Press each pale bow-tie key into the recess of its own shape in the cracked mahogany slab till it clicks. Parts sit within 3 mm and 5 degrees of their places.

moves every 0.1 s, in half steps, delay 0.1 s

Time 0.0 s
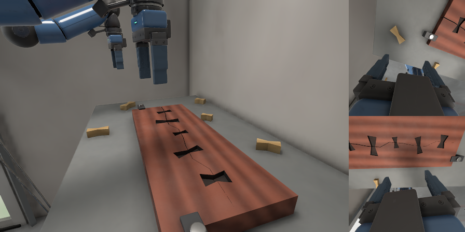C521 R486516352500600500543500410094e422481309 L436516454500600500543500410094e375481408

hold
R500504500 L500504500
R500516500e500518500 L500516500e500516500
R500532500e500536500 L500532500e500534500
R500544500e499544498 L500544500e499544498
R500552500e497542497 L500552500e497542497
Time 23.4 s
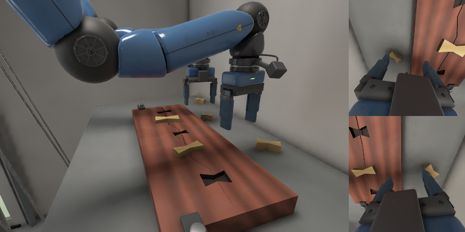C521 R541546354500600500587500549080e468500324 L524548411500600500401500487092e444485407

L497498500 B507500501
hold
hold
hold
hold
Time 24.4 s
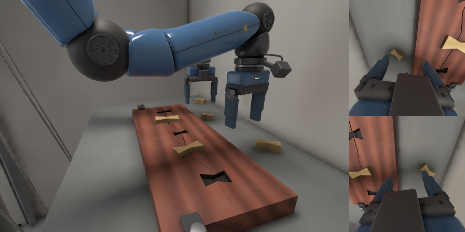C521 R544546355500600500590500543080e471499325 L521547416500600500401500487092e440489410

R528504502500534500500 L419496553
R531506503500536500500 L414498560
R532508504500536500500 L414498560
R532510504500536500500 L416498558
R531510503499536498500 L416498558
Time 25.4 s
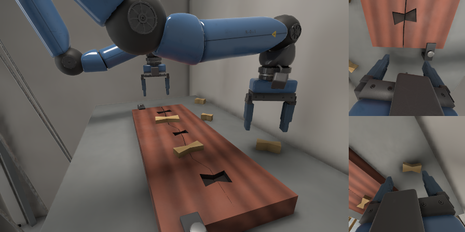C521 R560553357499600500597500475080e486488329 L473546448500600500401500487092e403507415

R517520501500530500500 L417500557
R511516501500522500500 L420498554
R506512500499516498500 L429498550
R503506500500508497500 L444500539
R500500500502502499500 L460500526
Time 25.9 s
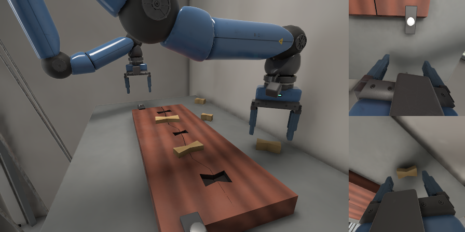C521 R563557357500600500590500457080e489485330 L453546462500600500401500487092e393508414

R502500499 L478498514
hold
hold
hold
hold
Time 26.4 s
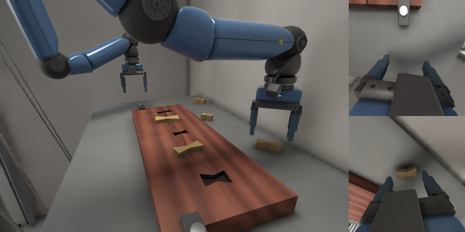C521 R563557357500600500590500456080e489485330 L450546464500600500401500487092e392509414

L500500500
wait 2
R498516501
R498532501
R498532501
R498524501
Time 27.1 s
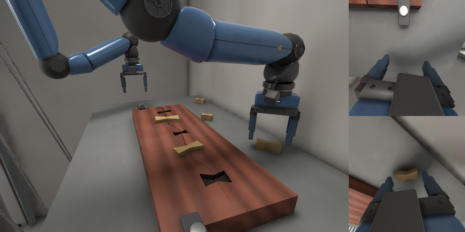C521 R563562357500600500590500456080e490484331 L451546464500600500401500487092e393509414

R500514500
hold
hold
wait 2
R500498500500500500460
R500498500500500500460
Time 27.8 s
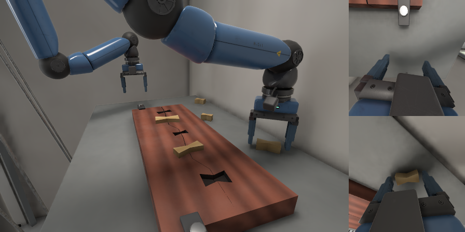C521 R563564357500600500590500456080e491483331 L450546464500600500401500487092e393509414

R500500500500500500460
R499500498500500500460
R499500498500500500460
R500500500500500500490
R500488500500500500490
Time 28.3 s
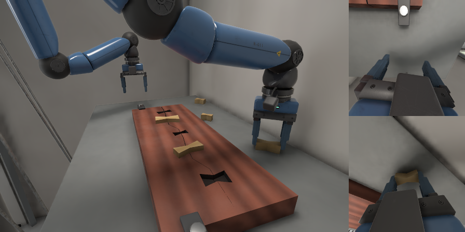C521 R563564357500600500590500456058e491483331 L450546464500600500401500487092e393509414

R500466500500500500490
R492448506500496500500
R479438518500488500500
R459440535500480500500
R436454551498476501500
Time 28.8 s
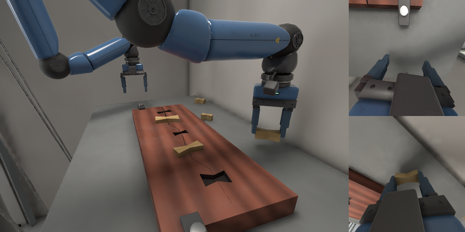C521 R560552360501600500593500462058e484489331 L451546464500600500401500487092e393509414

R423470560498474501500
R419482566500474503500
R418490567501474502500
R419496566500474500500
R419498566500474500500
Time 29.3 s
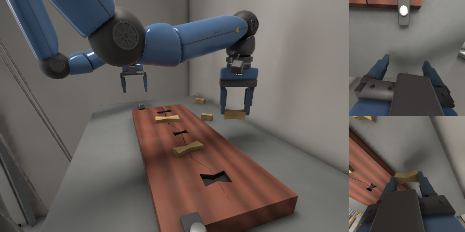C521 R539546378500600500599500486058e470496335 L450546464500600500401500487092e393509414

R418498567501474502500
R418500567501476502500
R421500567500476500500
R419500566500474500500
R419500566501474502500
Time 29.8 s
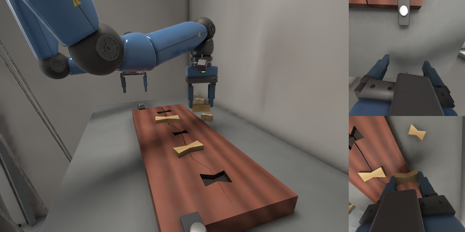C521 R514546398501600500599499513058e460499340 L450546464500600500401500487092e393509414

R419500566501474502500
R419500566500474500500
R425502561500478500500
R436502554501480502500
R450502543501484502500
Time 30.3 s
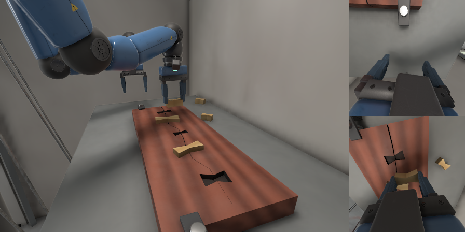C521 R493546416500600500593500536058e453498347 L450546464500600500401500487092e393509414

R462504530500488500500
R477508517
R491510508500498500500
R498508501
hold
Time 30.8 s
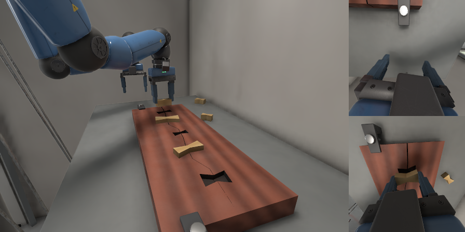C521 R487548420500600500591500541058e451497349 L450546464500600500401500487092e393509414

R502500499
hold
hold
hold
R500512500
R503526500
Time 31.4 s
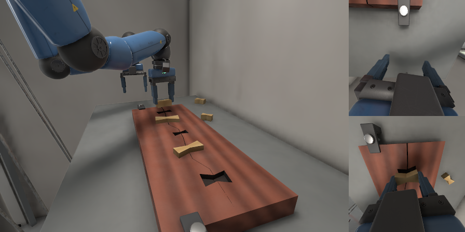C521 R487550420500600499591500541058e451497349 L450546464500600500401500487092e393509414

R503526500
R500518500
R500516500
R499514498
R500506500
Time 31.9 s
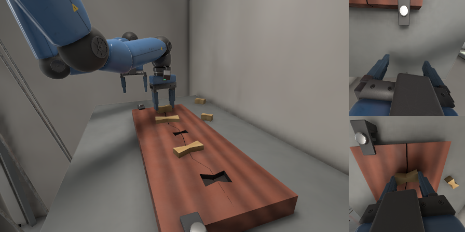C521 R488555420500600500591500541058e451497349 L450546464500600500401500487092e393509414

R500504500
hold
hold
R500506500
R500512500
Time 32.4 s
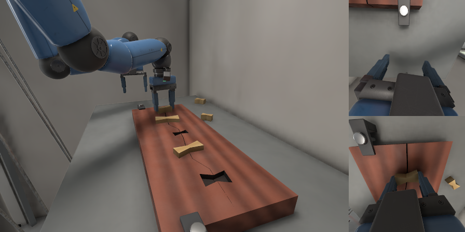C521 R488556420500600500591500541058e451497349 L450546464500600500401500487092e393509414

R500514500
R500516500
R502516499500498500500
hold
L503502503
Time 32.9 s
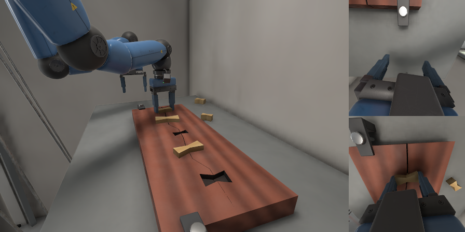C521 R488557420500600500591500541058e452497349 L450545464500600500401500487092e392508413

hold
R500514500
R500506500
R500500500
R500498500
hold
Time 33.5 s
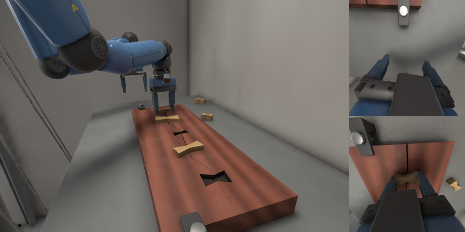C521 R488557420500600500591500541058e451498349 L451546464500600500401500487092e393509414

hold
R500498500500500500511
hold
hold
hold
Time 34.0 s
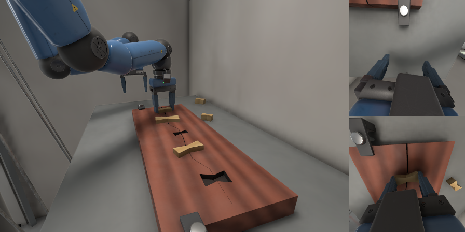C521 R488557420500600500591500541061e451498349 L451546464500600500401500487092e393509414

hold
hold
R502496499
R502478499
R500458500
R498458501
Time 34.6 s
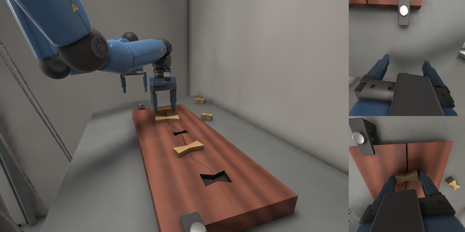C521 R488552420500600500591500541069e452497349 L451546464500600500401500487092e393509414

R498466501
R499482498
hold
hold
hold
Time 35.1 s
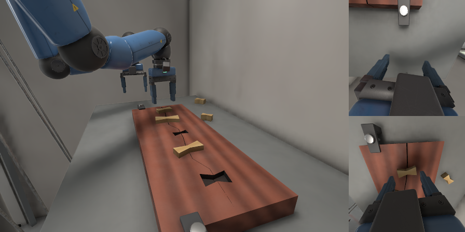C521 R488548420500600500591500541069e452497349 L450546464500600500401500487092e393509414

hold
B499501495
R500498500 B498503485
B497505474
B496507464
R500500500 B495509455
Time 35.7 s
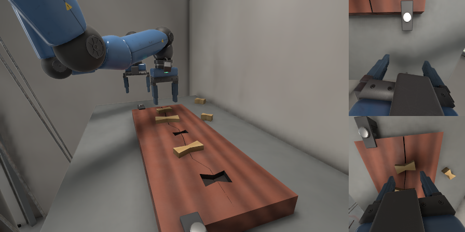C521 R492548412500600500595500532069e450497346 L459546460500600500400500496092e395509414

B494511447
B493512440
B492513433
B492514429
B492515425
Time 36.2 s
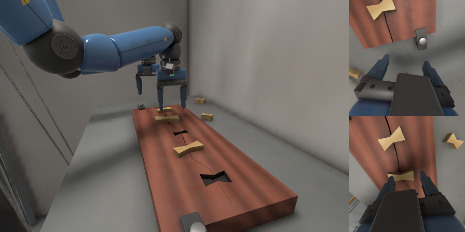C521 R497548392500600500599500511069e441497336 L476546446500600500402500518092e405509416

B492516423
B492516423
B492515424
B493515426
B493514430
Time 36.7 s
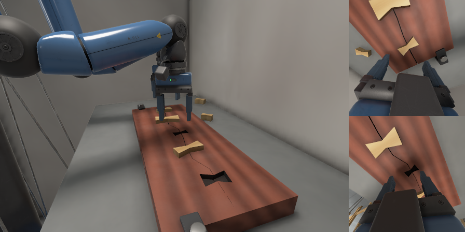C521 R498548365500600500598500481069e428497328 L493546422500600500411500546092e417509414

B493513436
B493511443
B495510450
B496508459
B496506468
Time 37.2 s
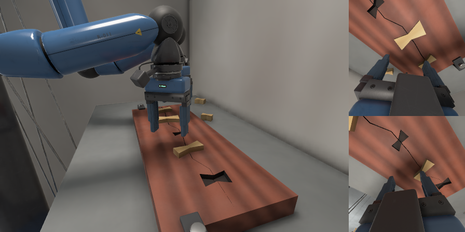C521 R494548345500600500592500461069e418497324 L501546403500600500423500564092e425509411

B497504478
B499502488
hold
hold
hold
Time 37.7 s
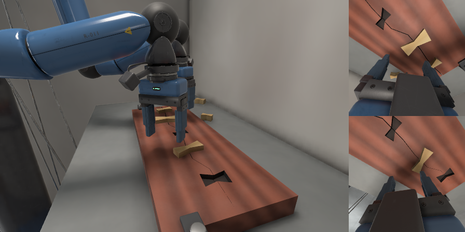C521 R493548342500600500590500457069e415497324 L502546398500600500426500567092e426509410

hold
R484498482 L516502513500496500474
R468496459 L536504524500492500500
R453496438 L554506536500488500500
R444496424 L567512545500484500500
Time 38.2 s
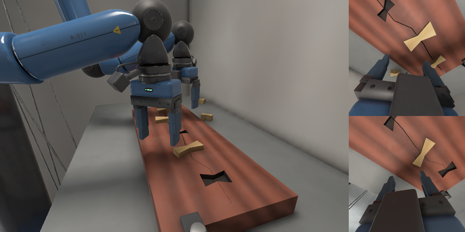C521 R485547331500600500590500457069e409501320 L511547405499600500421500562083e433507411

R439496418 L573516549500484500500
R439496418 L570520548502484499500
R439496418 L563526544502484499500
R437496420 L555530537502486499500
R442496426 L540528529502490499500
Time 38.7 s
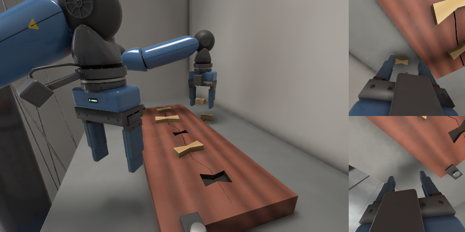C521 R469546311500600500590500457069e392507313 L528554416499600500414499551066e449502413

R447498432 L526524518500492497500
R459498446 L512514508
R470500462
R486500480 L500498500500500500500
hold
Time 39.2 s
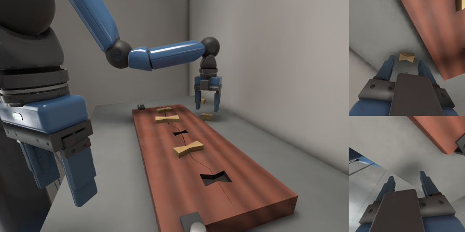C521 R459545298500600500590500457069e384509311 L531557418500600500412500548066e452501414

hold
R500500500
L500500500
hold
L500502500
L500518500
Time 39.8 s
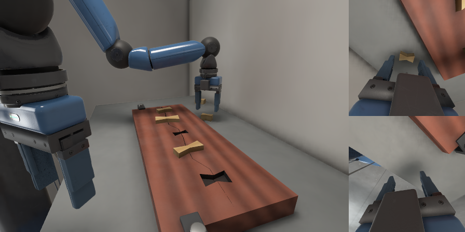C521 R459545298500600500590500457069e384509311 L531557418500600500412500548066e452501414

L500532500
L500534500
L500526500
L498512501
hold
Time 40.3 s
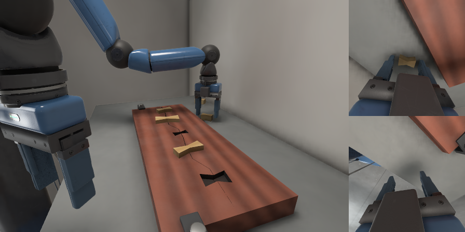C521 R460545298500600500590500457069e384509311 L531564418500600500412500548066e452501414

L500500500
hold
hold
L500498500
L500498500500500500460
L500500500500500500460
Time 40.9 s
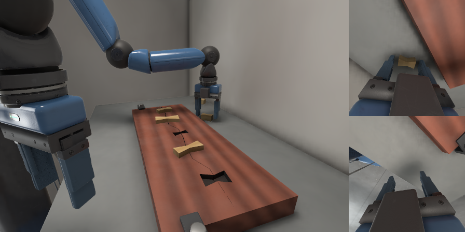C521 R459545298500600500590500457069e384509311 L531564418500600500412500548066e452501414

L500500500500500500460
hold
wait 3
L499498498500500500460
L499500498500500500490
L498500501500500500490
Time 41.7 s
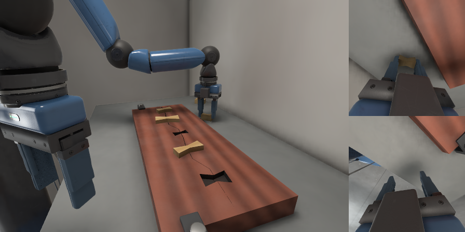C521 R459545298500600500590500457069e384509311 L531564418500600500412500548043e452501414

L498496501500500500490
L500476500
L500456497500498500500
L495446491500490500500
L487442482500478500500
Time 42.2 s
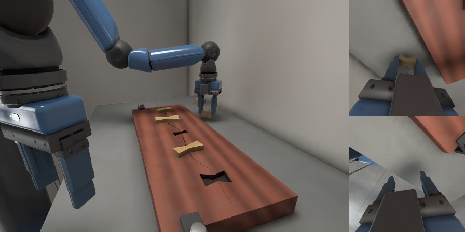C521 R460545298500600500590500457069e384509311 L531558418500600500411500546043e451501414

L476448463500472500500
L466458445501470502500
L462472433500468503500
L459484430498466501500
L459490430500468500500
